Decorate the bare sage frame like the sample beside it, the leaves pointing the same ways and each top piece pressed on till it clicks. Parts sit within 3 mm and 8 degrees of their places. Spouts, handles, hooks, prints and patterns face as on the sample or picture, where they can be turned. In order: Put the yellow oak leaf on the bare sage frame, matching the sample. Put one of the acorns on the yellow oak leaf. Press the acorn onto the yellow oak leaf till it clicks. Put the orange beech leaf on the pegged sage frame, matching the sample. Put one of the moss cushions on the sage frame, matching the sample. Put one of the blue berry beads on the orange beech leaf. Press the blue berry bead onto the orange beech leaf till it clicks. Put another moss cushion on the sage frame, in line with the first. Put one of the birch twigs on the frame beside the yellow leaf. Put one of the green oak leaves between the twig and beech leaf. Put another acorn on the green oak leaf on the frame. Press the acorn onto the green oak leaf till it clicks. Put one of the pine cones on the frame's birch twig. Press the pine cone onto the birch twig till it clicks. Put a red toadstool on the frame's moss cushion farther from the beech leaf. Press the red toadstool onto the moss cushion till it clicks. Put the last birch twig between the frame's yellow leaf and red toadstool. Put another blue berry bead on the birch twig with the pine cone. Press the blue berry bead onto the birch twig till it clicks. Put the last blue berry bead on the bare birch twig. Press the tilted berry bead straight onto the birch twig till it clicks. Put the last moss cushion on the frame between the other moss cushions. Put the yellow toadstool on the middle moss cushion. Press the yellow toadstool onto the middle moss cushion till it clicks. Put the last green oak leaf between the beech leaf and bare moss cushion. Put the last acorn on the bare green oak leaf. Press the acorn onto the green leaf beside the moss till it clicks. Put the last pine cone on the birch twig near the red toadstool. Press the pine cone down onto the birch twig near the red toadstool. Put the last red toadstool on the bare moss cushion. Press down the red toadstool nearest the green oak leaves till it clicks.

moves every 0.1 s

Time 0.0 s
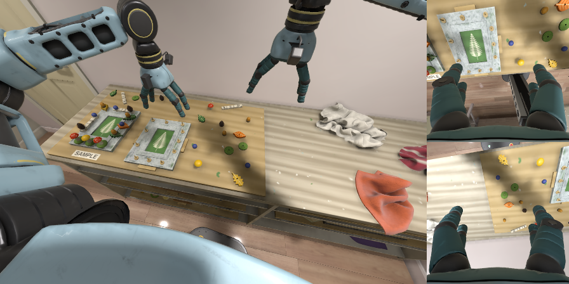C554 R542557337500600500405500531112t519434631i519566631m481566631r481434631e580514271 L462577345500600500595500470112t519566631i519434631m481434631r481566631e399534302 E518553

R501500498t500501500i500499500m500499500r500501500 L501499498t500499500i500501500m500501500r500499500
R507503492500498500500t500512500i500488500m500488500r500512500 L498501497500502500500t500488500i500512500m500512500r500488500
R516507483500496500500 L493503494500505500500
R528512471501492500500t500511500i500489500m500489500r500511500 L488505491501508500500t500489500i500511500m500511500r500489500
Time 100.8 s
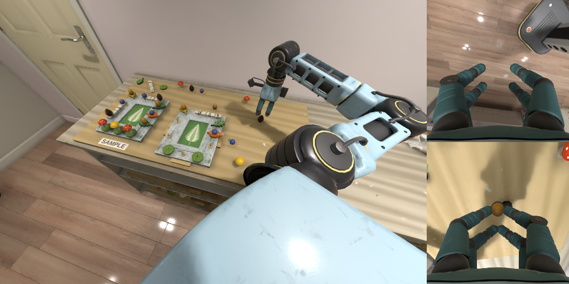C553 R551603368501600500543499590015t519484630i519515630m481506627r481493628e599560309 L385594204500600500600500493039t519527631i519472631m481472631r481528631e417560137 E453553

R438496489499492501500
R438496488499492501500
R439496489500492501500
R440498489500492501500
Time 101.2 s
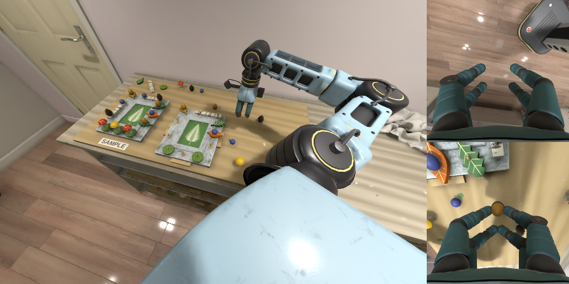C553 R532602364501600500535500594015t519484630i519515630m481506627r481493628e592556321 L385594204500600500600500493039t519527631i519472631m481472631r481528631e417560137 E453553

R444501490500493501500
R455506491500494501500
R468509494500496501500
R483507496
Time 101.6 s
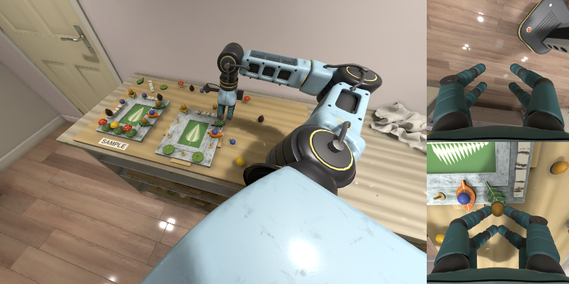C553 R512603361501600500527500596015t519484630i519515630m481506627r481493628e583552331 L385594204500600500600500493039t519527631i519472631m481472631r481528631e417560137 E453553

R493503498500499501500
hold
hold
hold
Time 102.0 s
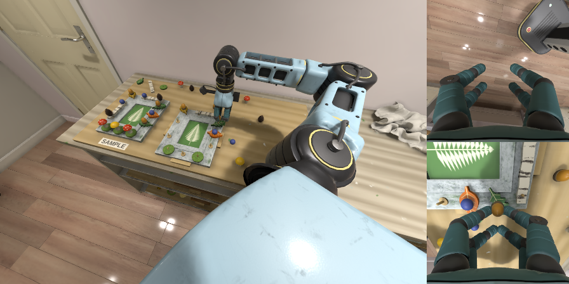C553 R510604360500600500526500597015t519484630i519515630m481506627r481493628e581552332 L385594204500600500600500493039t519527631i519472631m481472631r481528631e417560137 E453553

R501503500
R502506499
R502508499
R502508499
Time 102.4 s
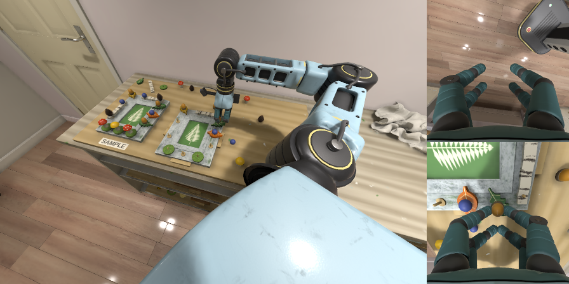C553 R511606360500600500526500597015t519484630i519515630m481506627r481493628e582552332 L385594204500600500600500493039t519527631i519472631m481472631r481528631e417560137 E453553

R501508499
R501508500
R500505500
hold
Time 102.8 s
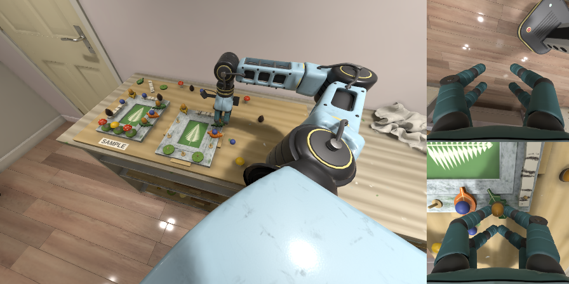C553 R511609360500600500526500597015t519484630i519515630m481506627r481493628e582553332 L385594204500600500600500493039t519527631i519472631m481472631r481528631e417560137 E453553

hold
R501501499t500504499i500494498m500498499r500502499
Rt500499500i500499500m500501500r500500501
Rt500498500i500502500m500502500r500498500
Rt500496500i500504500m500504500r500496500
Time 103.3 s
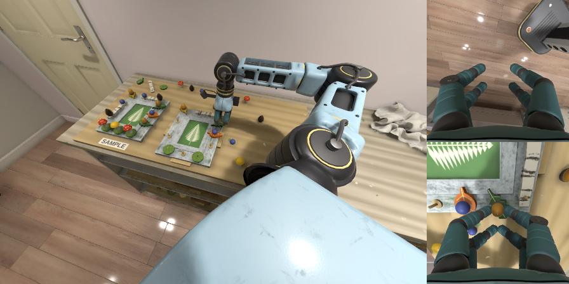C553 R511609360500600500526500597018t519483631i519516631m481507628r481492628e582553332 L385594204500600500600500493039t519527631i519472631m481472631r481528631e417560137 E453553

Rt500496500i500504500m500504500r500496500
hold
Rt500499500m500507501r500493501
Rm500508502r500492502
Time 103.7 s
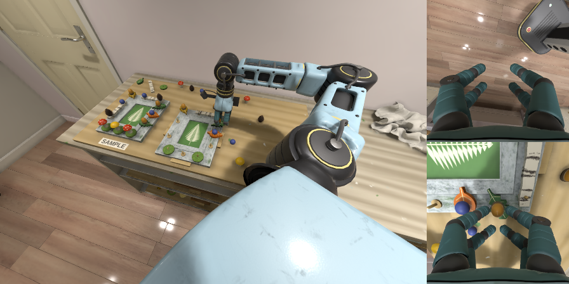C553 R511609360500600500526500597025t519479631i519520631m481512628r481488628e582553332 L385594204500600500600500493039t519527631i519472631m481472631r481528631e417560137 E453553

R500494500t500499500i500501500m500509502r500492502
R500484500m500507502r500494502
R500480500t500504501i500496501m500499502r500502502
R500486499t500504500m500498501r500503501
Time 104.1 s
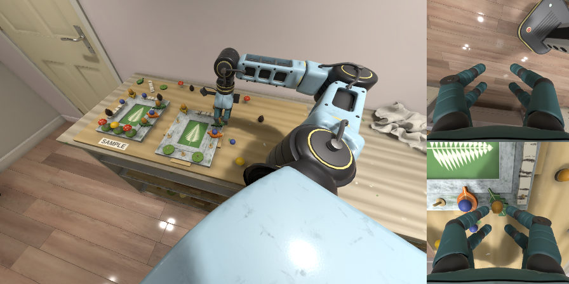C553 R511605360500600500526500597025t519479631i519520631m481520630r481481631e582552332 L385594204500600500600500493039t519527631i519472631m481472631r481528631e417560137 E453553

Rt500504500m500497501
Rt500505500i500495500m500496500r500505500
Ri500494500m500496500r500505500
Rt500504500i500494500m500495500r500505500
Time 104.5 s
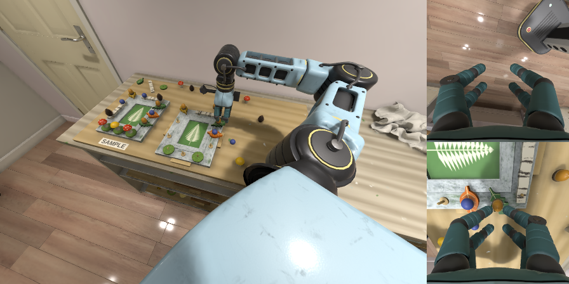C553 R510604360500600500526500597014t519485631i519515631m481515631r481486631e581552332 L385594204500600500600500493039t519527631i519472631m481472631r481528631e417560137 E453553

Rt500505500i500494500m500496500r500505500
Rt500505500i500494500m500496500r500505500
Rt500505500i500494500m500496500r500505500
Rt500505500i500494500m500496500r500505500
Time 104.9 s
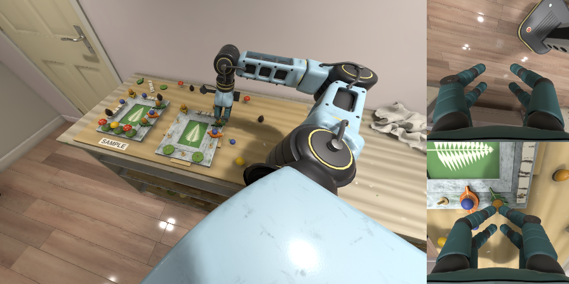C553 R510604360500600500526500597001t519491631i519508631m481511631r481491631e581552332 L385594204500600500600500493039t519527631i519472631m481472631r481528631e417560137 E453553

Rt500505500m500496500r500504500
Rt499500500i500499499m500496500r500503500
Rt500499500m500495500
Rt500504498i500492496m500496498r500505497
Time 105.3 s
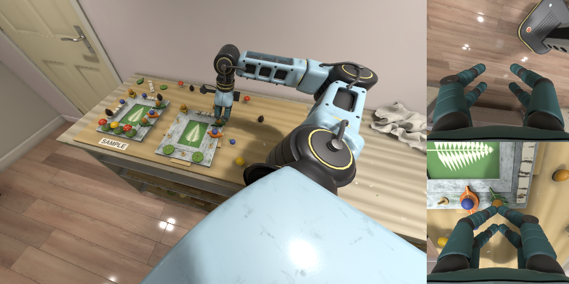C553 R510604360500600500526500597000t518492631i519507632m481508631r481494632e581552332 L385594204500600500600500493039t519527631i519472631m481472631r481528631e417560137 E453553

Rt500507497i500489495m500493496r500509495
Ri500490496
R501502499
R501507500
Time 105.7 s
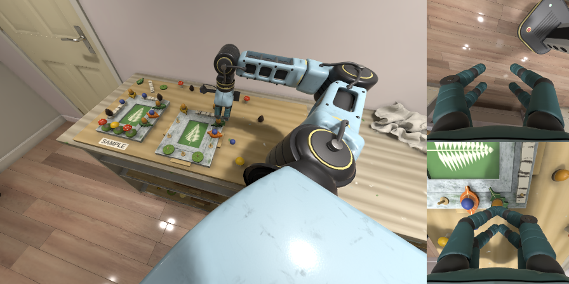C553 R510603360500600500526500597000t518495630i519502630m481507631r481495630e581552332 L385594204500600500600500493039t519527631i519472631m481472631r481528631e417560138 E453553

R501511500r500507497
R501515499
R500517499
hold
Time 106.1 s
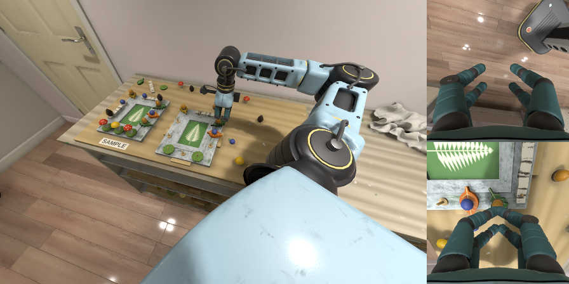C553 R510604361499600502526499596000t518496629i519503629m481507630r481495630e582552333 L385594204500600500600500493039t519527631i519472631m481472631r481528631e417560139 E453553

hold
hold
R501507501t500501500i500495499m500495497r500505497
R502499501t500491502i500506502m500505500r500494500
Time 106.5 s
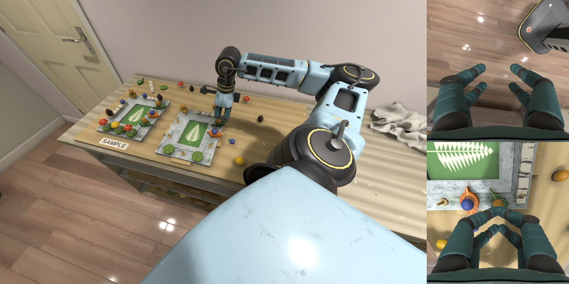C553 R510604361498600502526499596000t518496629i519504629m481507630r481495631e582552333 L385594204500600500600500493039t519527631i519472631m481472631r481528631e417560139 E453553

R508493502t500481502i500518502m500515500r500483500
R516488504t500479502i500523502m500518501r500480501
R531487506r500483501e515506484
R545491508e524511475
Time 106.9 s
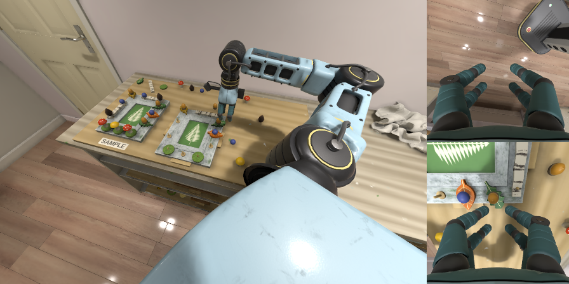C554 R516601362500600500526500597030t518476631i519522631m481522631r481478631e585553329 L385594203500600500600500493039t519527631i519472631m481472631r481528631e417560137 E453553

R555498510i500504500e528514469
R559504512e525513468
R561508512
R561508512
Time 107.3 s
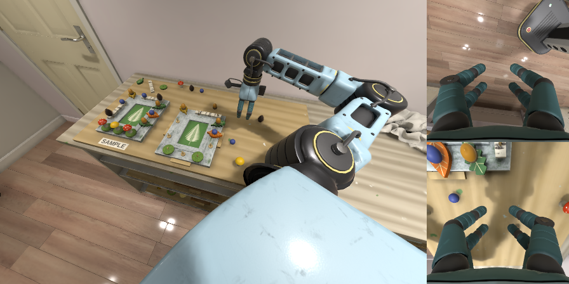C553 R535602366499600500526500597036t518474631i519526631m481526631r481474631e594558318 L385594204500600500600500493039t519527631i519472631m481472631r481528631e417560137 E453553

R561508512
R559508511e513507474
R549510509e509506480
R537511507e506505486
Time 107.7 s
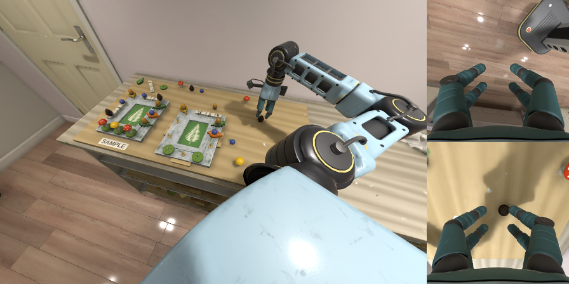C553 R556605370499600500526500597036t518474631i519526631m481526631r481474631e599560308 L385594204500600500600500493039t519527631i519472631m481472631r481528631e417560138 E453553

R521508504
hold
hold
R500500500
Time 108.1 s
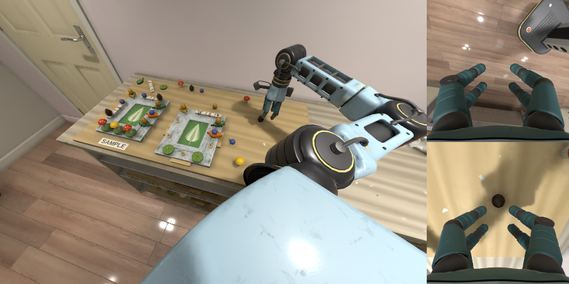C553 R561607371500600500526500597036t518474631i519526631m481526631r481474631e600561306 L385594204500600500600500493039t519527631i519472631m481472631r481528631e417560137 E453553

hold
R500502500
R500513499
R500524499
R500526498
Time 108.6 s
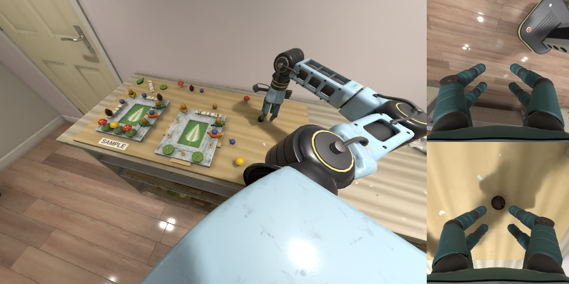C553 R561611371500600500526500597036t518474631i519526631m481526631r481474631e600561306 L385594204500600500600500493039t519527631i519472631m481472631r481528631e417560138 E453553

R500520499
R500510499
R500504499
hold
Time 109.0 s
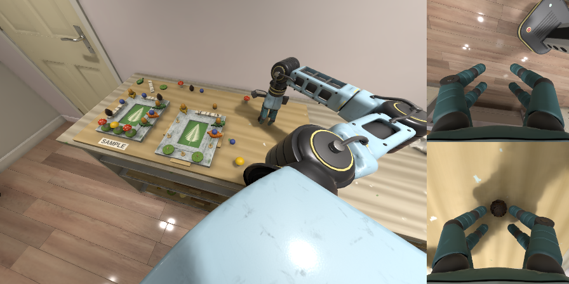C553 R561616371500600500526500597036t518474631i519526631m481526631r481474631e600560306 L385594204500600500600500493039t519527631i519472631m481472631r481528631e417560137 E453553

Rt500506500i500495500m500495500r500506500
hold
Rt500506500i500495500m500495500
Rt500505500i500495500m500495500r500506500
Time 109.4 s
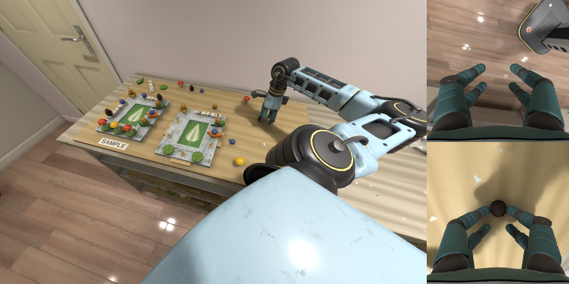C553 R561616371500600500526500597026t518480631i519522631m481522631r481479631e600560306 L385594204500600500600500493039t519527631i519472631m481472631r481528631e417560137 E453553

Rt500502499i500498499m500498499r500503499
Rt500505498i500493498m500494498r500507498
Rt500507497i500488496m500490496r500510496
Rt500508497i500486495m500489496r500511496
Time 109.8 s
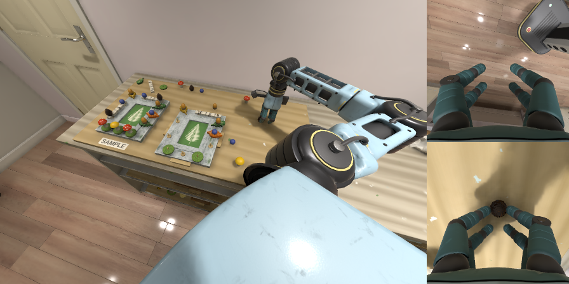C553 R561616371500600500526500597023t518482631i519521631m481516629r481485630e600560306 L385594204500600500600500493039t519527631i519472631m481472631r481528631e417560137 E453553

R500499500t500509497i500486495m500491497
R499493500
R495487500i500486496e498503503
R485480500m500499500
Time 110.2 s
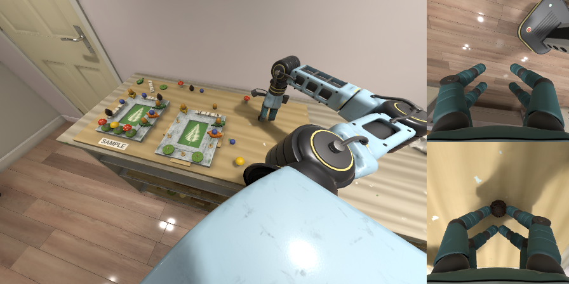C553 R560614371500600500526500597022t518482630i519520631m481508627r481493627e600561306 L385594204500600500600500493039t519527631i519472631m481472631r481528631e417560137 E453553

R473477500
R460478500
R450482501
R445485501
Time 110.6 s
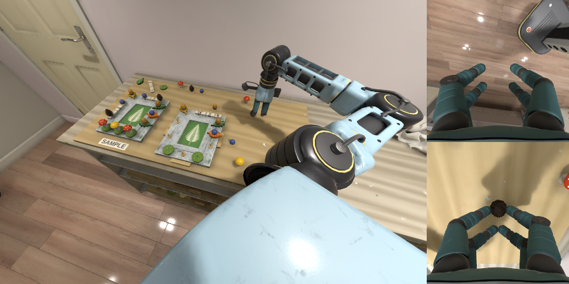C553 R548607372501600500526500597022t518482630i519520631m481508627r481493627e596559314 L385594204500600500600500493039t519527631i519472631m481472631r481528631e417560137 E453553

R444486501
R444486501
R444487501
R445492501
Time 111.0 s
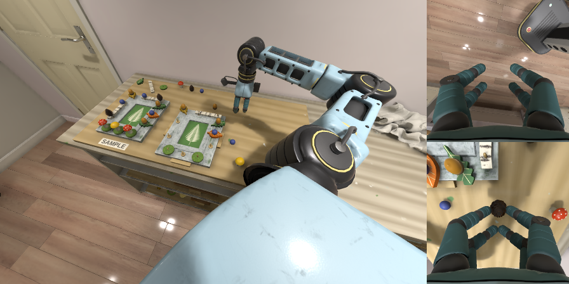C553 R527602372501600500526500597022t518482630i519520631m481508627r481493627e587554326 L385594204500600500600500493039t519527631i519472631m481472631r481528631e417560137 E453553

R449498501
R459505501
R471508500
R484507500
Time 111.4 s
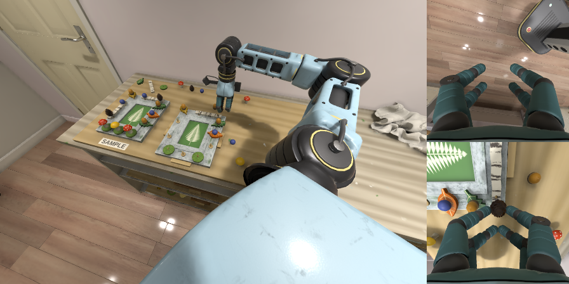C553 R512603373501600500526500597022t518482630i519520631m481508627r481493627e578551335 L385594203500600500600500493039t519527631i519472631m481472631r481528631e417560137 E453553

hold
hold
R501499499500500501500
hold
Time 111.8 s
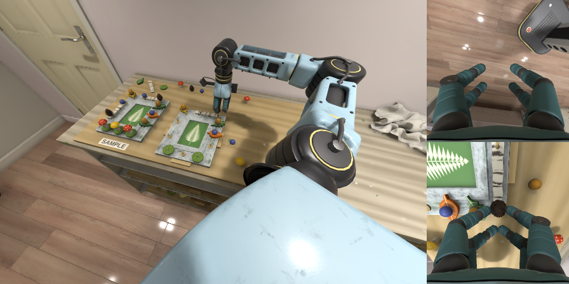C553 R510604373500600500526500597022t518482630i519520631m481508627r481493627e576551336 L385594203500600500600500493039t519527631i519472631m481472631r481528631e417560137 E453553

R501500499
R502502499
R503505498
R502507498
